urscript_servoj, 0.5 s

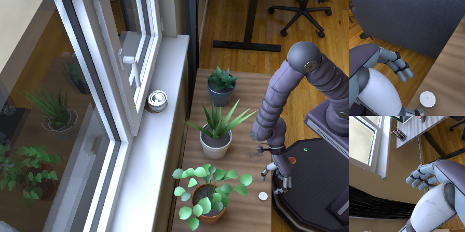R joints 43 -38 60 133 39 12 73, 491 -73 500, 62 73 -28, 60 -68 -43, 114, tips 15 -24 137, 21 109 141, 4 109 141, -13 110 136, -28 111 118. L joints 26 22 -45 135 107 -38 19, 61 530 83, -5 41 -91, 99 13 0, 56, tips 15 -6 140, 24 -77 141, 6 -77 140, -9 -32 71, -22 -31 63. Torso joints 542. Camera -222 1133 1437, 49 -30 -82, -59 -81 -5
servoj([0.7476, -0.6560, 1.0406, 2.3188, 0.6734, 0.2173, 1.2726]) # right
rq_move(0) # right
set_thumb([0.015, -0.024, 0.137]) # right
set_index([0.021, 0.109, 0.141]) # right
set_middle([0.004, 0.109, 0.141]) # right
set_ring([-0.013, 0.110, 0.136]) # right
set_little([-0.028, 0.111, 0.118]) # right
servoj([0.4618, 0.3758, -0.7812, 2.3556, 1.8728, -0.6624, 0.3402]) # left
rq_move(130) # left
set_thumb([0.015, -0.006, 0.140]) # left
set_index([0.024, -0.077, 0.141]) # left
set_middle([0.006, -0.077, 0.140]) # left
set_ring([-0.009, -0.032, 0.071]) # left
set_little([-0.022, -0.031, 0.063]) # left
set_torso([0.542])

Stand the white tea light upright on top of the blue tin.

servoj([0.7476, -0.6552, 1.0408, 2.3186, 0.6736, 0.2164, 1.2723]) # right
servoj([0.4853, 0.4249, -0.7740, 2.3344, 1.8744, -0.6266, 0.3521]) # left
set_middle([0.006, -0.078, 0.141]) # left
set_little([-0.022, -0.032, 0.063]) # left
